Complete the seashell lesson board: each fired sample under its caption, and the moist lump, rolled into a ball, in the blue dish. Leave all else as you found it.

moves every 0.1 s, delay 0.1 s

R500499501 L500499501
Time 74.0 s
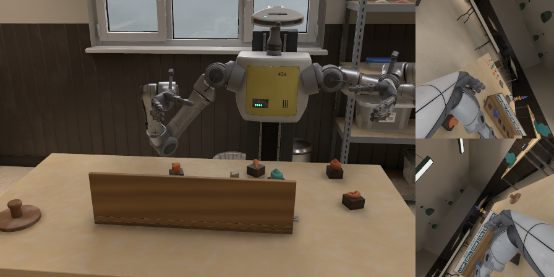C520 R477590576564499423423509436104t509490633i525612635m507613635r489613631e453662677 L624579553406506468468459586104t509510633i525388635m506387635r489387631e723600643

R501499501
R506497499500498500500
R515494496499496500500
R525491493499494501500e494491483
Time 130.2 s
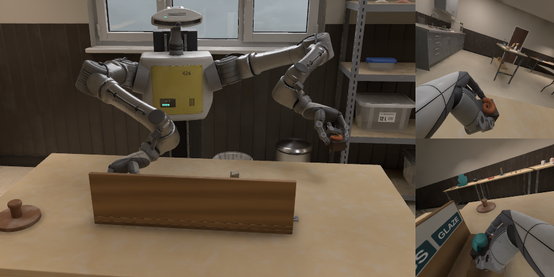C520 R440633500493566425401502511026t514520634i516575635m507549568r489547560e409568584 L603609543515563424402500481025t514480634i516425635m507451568r489453560e610554648

Rt501517497i502486497 Lt500484497
Rt501516497i502486497 Lt500484497
Rt500508499i501493499 L492500498t500484497
Rt500499500i499500500 L479501494500501501500t500484497
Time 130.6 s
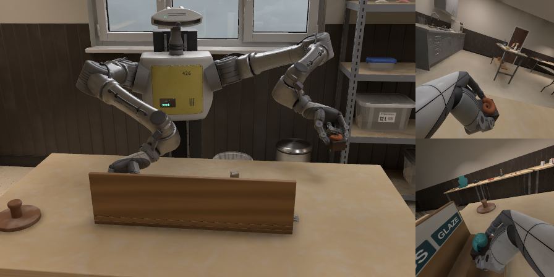C520 R440633500492565424401501511025t514520634i516575635m507549568r489547560e410568584 L603608543515563424402500481025t514480634i516425635m507451568r489453560e610554648

R499498501i500501500 L465502489501503501500t500484497
R498497501t500499500 L454503485502504502500t500484497
R499490504i501501500 L449504483503503503500t500484497
R500480509500499500500t500499500i500501500 L447504482503503503500t500484497e474500462
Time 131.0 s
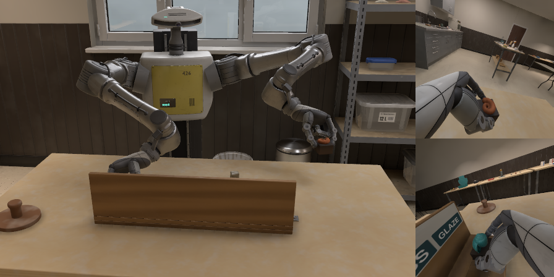C520 R440633500492565424401501511028t513518634i516577636m507549568r489547560e409567584 L592610540512564424401499484025t514480634i516425635m507451568r489453560e605554640

R499471513t499495500i500506500m500500501r500499501 L447504482502504502500t500483497
R497468517t499492500i500511500m500499506r500498505 L447504483502504502500t500484497
R490471522500499500500t498490500i500513500m500498508r500499506 L448505483503504503500t500484497
R481478528501499500500t499492500i500510500m500498508r500499506 L448504482502504503500t500483497
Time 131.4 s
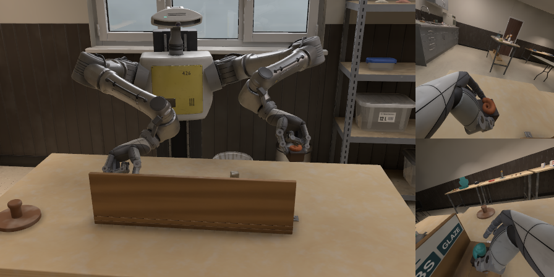C520 R440622505493565424401501510035t513514634i516583636m507548569r489546562e406559586 L567613531505568427401495489025t514480634i516425635m507451568r489453560e594555625

R470484534501499500500t499496500m500500506r500499505 L447504482502504502500t500483497
R463489537501498500500t500499500m500500504r500498505 L446504482502504502500t500483497
R456492536502498500500t500502500m500500503e455481518 L446504482502504503500t500484497
R452492532502498500500e453484521 L448504483502504503500t500483497
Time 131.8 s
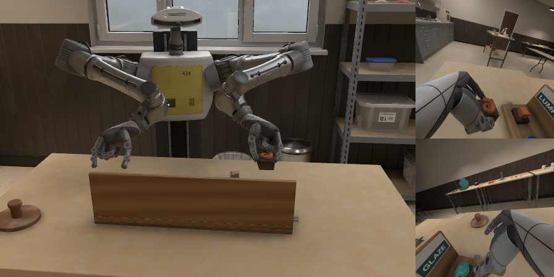C520 R430615519495565424400501507047t511507634i516593636m507547578r489544570e390550591 L544615524498571430400492494025t514480634i516425635m507451568r489453560e580557612

R449491522502498500500t500501500 L449505483502504503500t500483497
R446491510502498500500 L448505483502504503500t500483497
R446491499502498500500 L448505482502504502500t500483497
R448491491 L449504482502504502500t500483497
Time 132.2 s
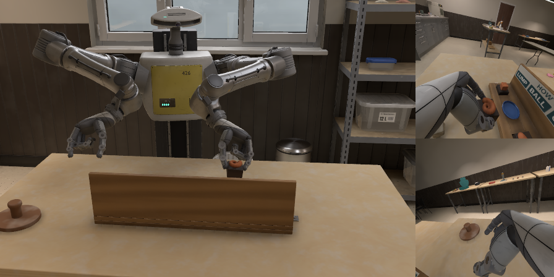C520 R411612528498567425400501504045t512508634i516593636m507547580r489543571e368544602 L523618517492573432401488498025t514480634i516425635m507451568r489453560e563560602

R456493490501499501500 L449505482502504503500t500483497
R468494492501498501500 L450505481502504503500t500483497
R482495495 L455507476502504503500t500483497
R493497498 L462510471501504503500t500483497
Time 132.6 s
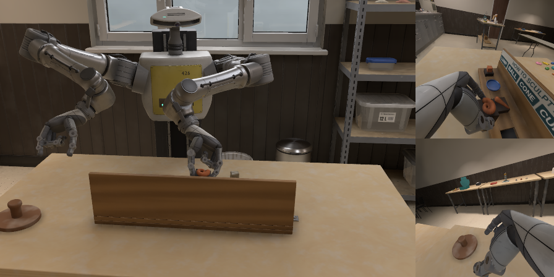C520 R389609525500568427400500501045t512508634i516593636m507547580r489543571e355544612 L497621508486576437401485504025t514480634i516425635m507451568r489453560e543565596

L474511471501504503500t500483497
L487510475501503502500t500483497
R502498502 L497506484500502502500t500483497
L501501495t500483497
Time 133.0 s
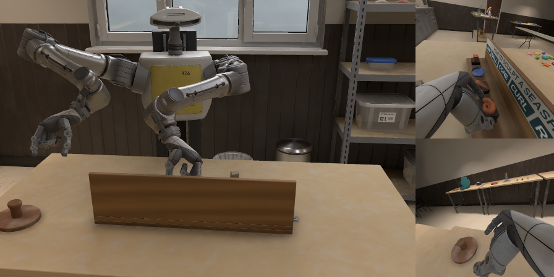C520 R387609524500568427400500500045t512508634i516593636m507547580r489543571e354544613 L484626496480578440402481508025t514480634i516425635m507451568r489453560e525572593

Lt500483497
Lt499483497
Lt499483497
Lt499483497
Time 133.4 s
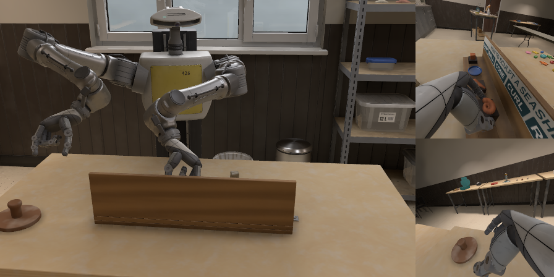C520 R387608524500568427400500500045t512508634i516593636m507547580r489543571e354544613 L484626495479577440402480509025t514480634i516425635m507451568r489453560e524573593

Lt499483497
R503498502 L503499502t499483497
Lt499483497
R502498501 Lt499483497
Lt499483497
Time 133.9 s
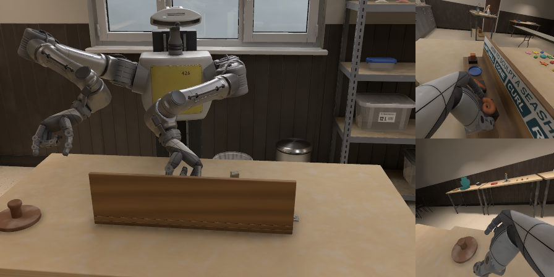C520 R388608524500568427400500501045t512508634i516593636m507547580r489543571e354544613 L484627495479577440402480509025t514480634i516425635m507451568r489453560e524573593

Lt499483497
L501499502t499483497
L502503502t499483497
L502507502501500499500t499483497
L502506501t499483497
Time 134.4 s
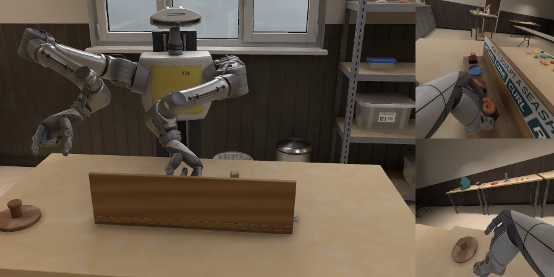C520 R388608524500568427400500501045t512508634i516593636m507547580r489543571e354544613 L485628495479577440402480509025t514480634i516425635m507451568r489453560e525573593

L502502501t499483497i503516497
L503500499t499483497
L505499497t499484497
L503501499497500498500t499484497
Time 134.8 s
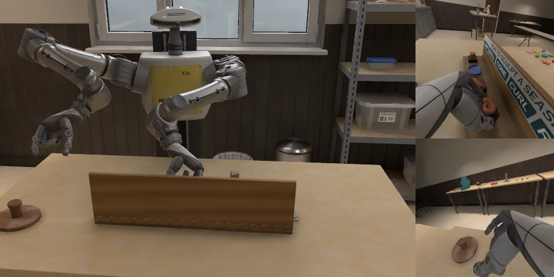C520 R388608524500568427400500501045t512508634i516593636m507547580r489543571e354544613 L485630494479578441402481509025t514480634i517425636m507451568r489453560e524574593

L501503502493500496500t499484497
L499505505490500493500t499484497i501514496
L498507506488500491500t499483497
L497508506487500491500t499483497
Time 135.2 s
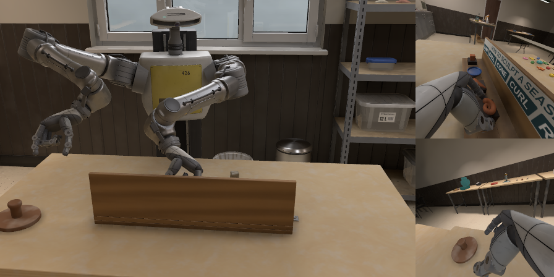C520 R388608524500568427400500501045t512508634i516593636m507547580r489543571e354544613 L485631494485572433401489511026t513481634i516426635m507451568r489453560e524574593

L497508507488500492500t499483497
L498504505493500495500t499482497
L500500503t500482497
Lt499482497
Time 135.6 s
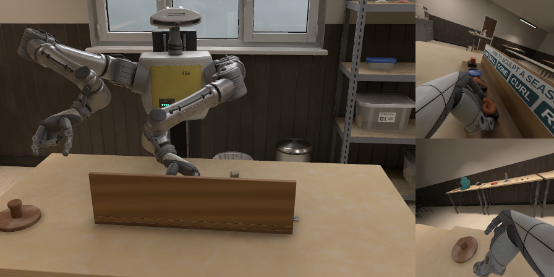C520 R388608524500568427400500500045t512508634i516593636m507547580r489543571e354544612 L484633495491563423401500512026t513481634i516426635m507451568r489453560e522575593

Lt499483497
L501499501t499486497i502512497
Lt500495499i501505499
L501498501t500501500i500499500
L501497501
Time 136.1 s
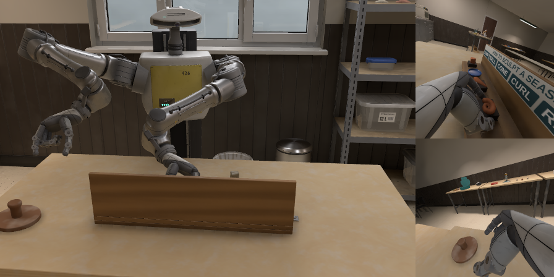C520 R388608524500568427400500501045t512508634i516593636m507547580r489543571e354544613 L484633496491564423401500512027t513481634i516425635m507451568r489453560e522575593

L501496502t500501500
L502489508500499500500i500499500
L502481514t500502500i500498500
L505477521500499500500t499506500i500492500m500501503r500501503
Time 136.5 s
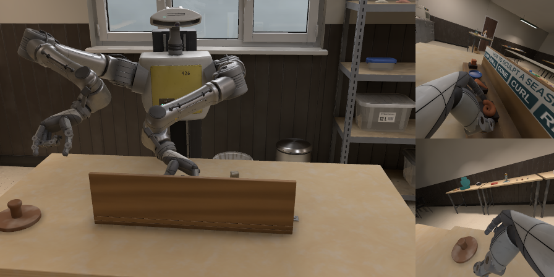C520 R388608524500568427400500501045t512508634i516593636m507547580r489543571e354544613 L484632497491564423401500511029t513482634i516423635m507451568r489453560e523574593

L508479527500498500500t498508500i500488500m500501506r500501505
L516488534501497500500t499505500m500500506r500501506
L522497540501497500500t500501500m500500507r500501506
L526502544501497500500t500498500m500500506r500501505
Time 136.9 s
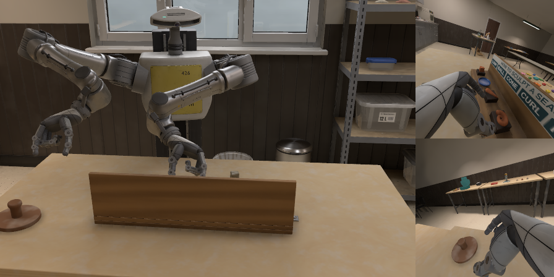C520 R388608524500568427400500500045t512508634i516593636m507547580r489543571e354544613 L488624508493564423400500509041t512489634i516412636m507452573r489454565e532565594

L527504546501497500500m500501505r500502504
L527504546501497500500m500501503r500502503
L526505546502497499500
L527505546502496499500
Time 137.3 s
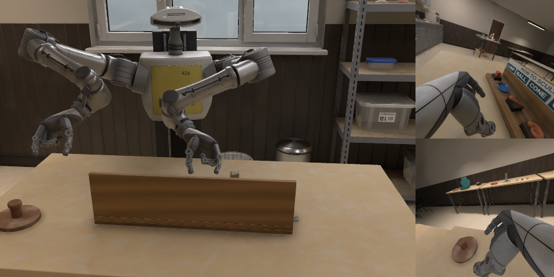C520 R388608524500568427400500500045t512508634i516593636m507547580r489543571e354544613 L501625529496564423400500505039t512487634i516411635m507453580r489457571e546560597

L527505546501496500500e519488509
L527505546501497500500e513480510
L527505546501497500500e509480510
L527506544502496500500e509482510
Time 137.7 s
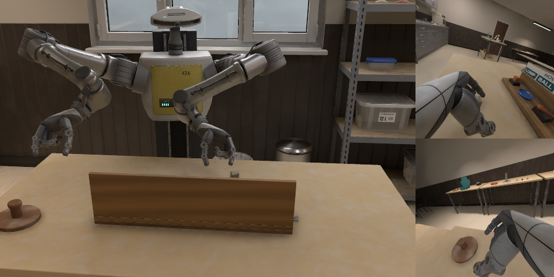C520 R388608524500568427400500500045t512508634i516593636m507547580r489543571e354544613 L512627546499564424400500501039t512487634i516411635m507453580r489457571e555554601

L526507540502496500500e507485509
L521508526502497500500e506493505
L515508511501497500500
L509506503501497500500
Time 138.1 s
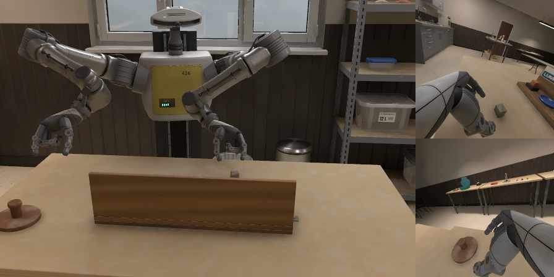C520 R388608524500568427400500501045t512508634i516593636m507547580r489543571e354544613 L523630561502565424400500497039t512487634i516411635m507453580r489457571e559547605

hold
hold
hold
hold
hold
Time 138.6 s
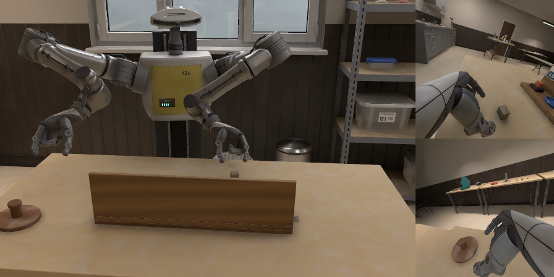C520 R388608524500568427400500501045t512508634i516593636m507547580r489543571e354544612 L524632561504566425400500495039t512487634i516411635m507453580r489457571e560548605

hold
L500500501
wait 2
L501506485500497500500t500501500i501501500
L501513469500494500500t500497500i500505500
L502515468500495500500t501494500i500508500
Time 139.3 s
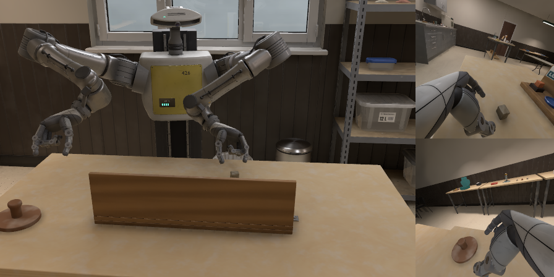C520 R388608524500568427400500501045t512508634i516593636m507547580r489543571e354544612 L524632561504566425400500494039t512487634i516411635m507453580r489457571e559550604

L503512475t501491500i500510500
L503506486499499500500t501492500i500511500
L502502495t501492500i500511500
L501500499t501492500i500511500
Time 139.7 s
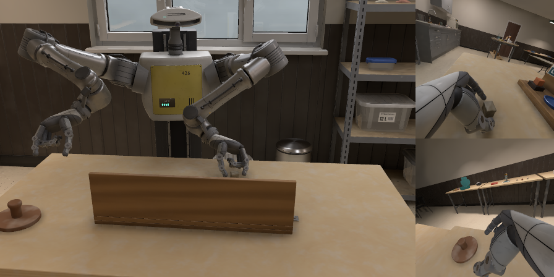C520 R388608524500568427400500501045t512508634i516593636m507547580r489543571e354544612 L525638547510566426401500488026t514480634i516422636m507453580r489457571e556555601

Lt501491500i500506500
Lt502490500i501505500
Lt500498499i501505499
Lt500495499i501510498m500500497r500500497
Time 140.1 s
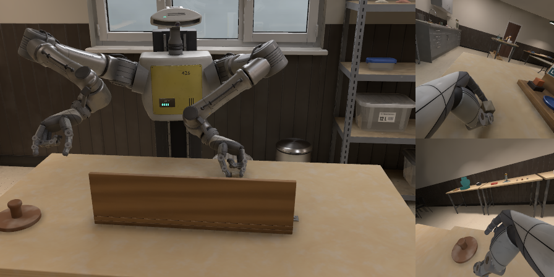C520 R388608524500568427400500501045t512508634i516593636m507547580r489543571e354544613 L525638547510566425401500488013t515471634i516430636m507453580r489457571e556555601

Lt500494498i501511497
Lm500500496r500500497
L500499501m500500497r500500497
L500499500502500500500i501508498m500500497r500500497
L500497499508500501500m500500497r500500497
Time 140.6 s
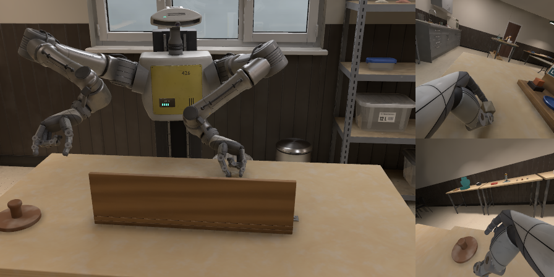C520 R388608524500568427400500501045t512508634i516593636m507547580r489543571e354544612 L525638547510566425401500488013t515472634i517434635m507453576r489457567e556555601

L501495497514500503500t500493499m500500497r500499497
L501494496517500503500m500500497
L501494495518501503500m500499498r500499499
L501495495518501503500i501508498r500498499
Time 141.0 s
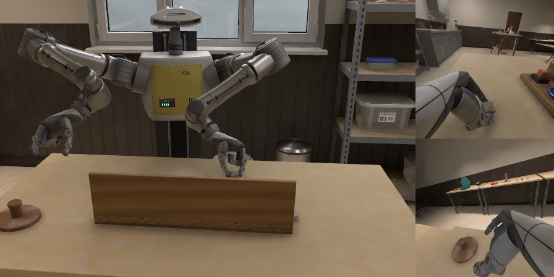C520 R388608524500568427400500501045t512508634i516593636m507547580r489543571e354544613 L525637546508580441401500488013t515473634i517434635m507453572r489456563e558553602

L502496495518500503500t501492498
L502497495517500503500t501492498
L501497494517500503500t501492498
L502497494517500503500
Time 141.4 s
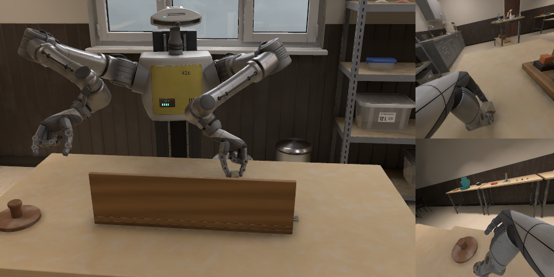C520 R388608524500568427400500501045t512508634i516593636m507547580r489543571e354544613 L525637544505592462401500488013t515472634i517434636m507452571r489454563e560554603

L502498495517500503500
L502502495516501503500
L501506496514501502500
L501508498508500501500
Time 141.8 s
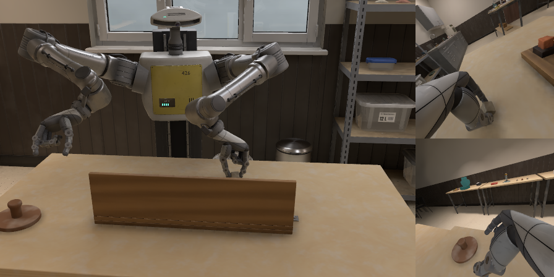C520 R388608524500568427400500501045t512508634i516593636m507547580r489543571e354544613 L525637542501599490401499488013t515472634i517434636m507452571r489454563e557557601

L501510500
L501509501
hold
hold
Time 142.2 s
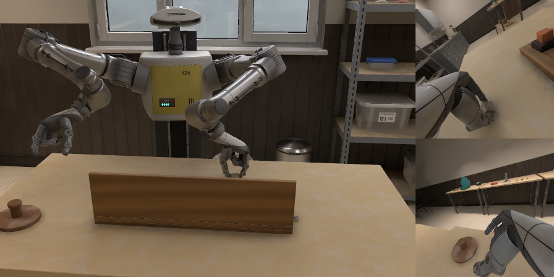C520 R388608524500568427400500501045t512508634i516593636m507547580r489543571e354544612 L525638542500600494401500488012t515472634i517435635m507452571r489454563e555559600

Ri501501500m500500501 Lt500493499
Rt499496501i502506501m499501513
Rt498489501i506513501m498515537
Rt498484499i506515499m499539549
Rt498486498i507512498m501562539
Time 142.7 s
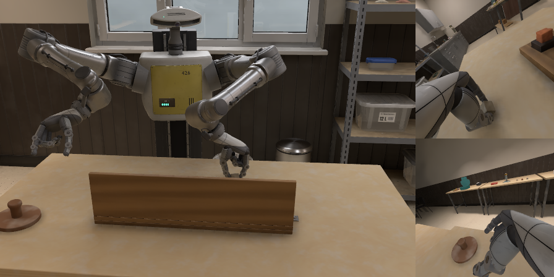C520 R388608524500568427400500501054t511504635i518600637m506548596r489543571e354544612 L525638542500600494401500488012t515472634i517435635m507452571r489454563e555560600

Rm502544519
Rm501527503
Rm500511500
hold
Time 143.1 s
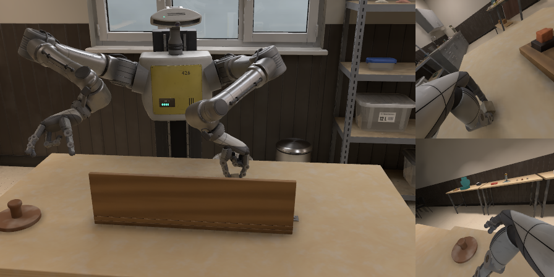C520 R388608524500568427400500501103t509490633i525612635m507605636r489543571e354544612 L525639542500600494401500488012t515472634i517435635m507452571r489454563e555560600

Rt500502501i500499501m500500499
R500500498501498501500t501506501i500494501m500494500 L501503502t500495499i500504499r500501501
R498500493504495502500t501510501i500491501m500491500 L501500502t499502500i500493500m500500502r500502504
R495502487507491504500t502510500i500491499m500490500 L501499502t498509500i499483500m499501507r500502507
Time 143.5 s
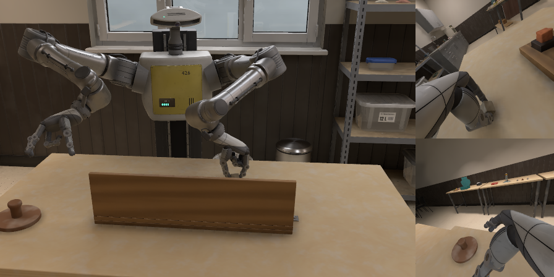C520 R388608524500569427400500499102t509491633i525610636m507609635r489543571e354544612 L525638542500600494401500488012t515472634i517435635m507452571r489454563e555559600

R493503482509488505500t501507500i500495498m500489500 L501498502t498511500i499481500m499500505r500502507
R492503480510487506500i500495499m500489500 Lt498510500m500499504
R492503479511486506500t500502499i500493500m500489500 L500497501t499505500m500500502r500500502
R492504479511486506500t501506500i500491500m500489500 L500493502497501500500t500501500m500501504
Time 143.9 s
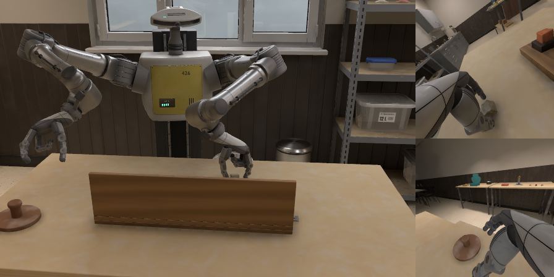C520 R385610517506578437402494483079t511502634i525600635m507596635r489543571e353545613 L525638542500600494401500488031t513482634i516417635m507452577r489457571e556559600

R492504478511486507500t501509500i500490500m500495500 L501487503494503500500m500501503
R492504479510485507500t502510500i500495500m500496500e508503492 L501481506489505500500
R493504478510485506500t502510500i501495500e509506490 L501476510485506500500
R493504476510486506500t500501500i500498500m500497500 L500474515484507501500
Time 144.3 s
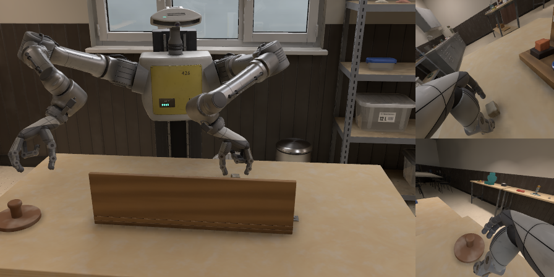C520 R382613508509587452407490464063t512509634i525589635m506586635r489543571e354547611 L525634542500599488400499491032t513483634i516415635m507453580r489457571e559554602

R491507473511486506500t500505500i500494500m500495499r500501498 L499474519484507501500
R491509472511486506500t500501500i500498500m501500500r500501500 L499476523483507501500
R492509475510486506500m500501500 L499477526483507501500e516478520
R494508479510486506500t500501500r500500501 L499478530484507500500
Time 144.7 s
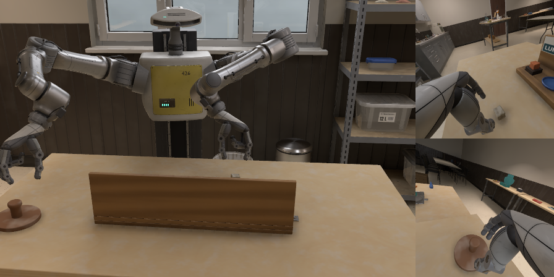C520 R377617497510595472419491442051t513516634i525584635m507582635r489544570e359552605 L525622549495592461400496504032t513483634i516415635m507453580r489457571e568544611

R495508483510485507500m500501500 L498480534484507500500
R497508487510486506500 L498482534484507500500
R499509491509487506500 L499484532484507501500
R500508495508488505500 L499487526487506501500
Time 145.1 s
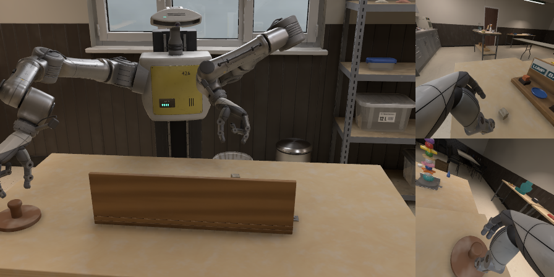C520 R374621489505599490434496425052t513516634i526585635m507584635r489544571e365559598 L524613562489579440401498516032t513483634i516415635m507453580r489457571e575536619

R500506498506491504500 L499490520490504500500
R501503500503495502500 L499494512494502500500
R501501501501498501500
hold
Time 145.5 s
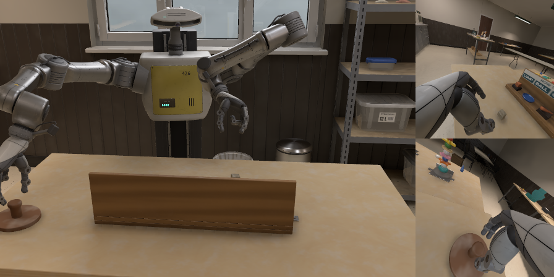C520 R374624488501600500445500417052t513516634i526585635m507585635r489544571e369564595 L523608570483568429403500523032t513483634i516415635m507453580r489457571e577533623

L501500501
hold
R500507502t501504500i500496500m500496500
R499522502t501507500i500493500m500493500
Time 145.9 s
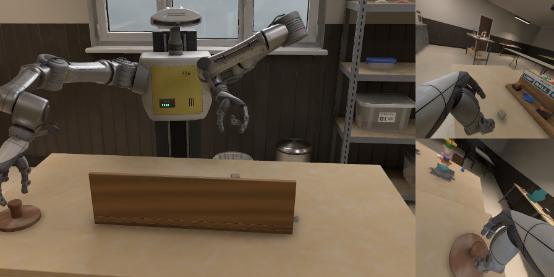C520 R374624488500600500445500416052t513516634i526585635m507585635r489544571e369564595 L523608570483568429403500523032t513483634i516415635m507453580r489457571e577533623

R498529501t502510500i500490500m500490500
R499525501499500501500t502511500i500489500m500489500
R500516502t502511500i500489500m500489500
R501507502t502510500i500489500m500489500
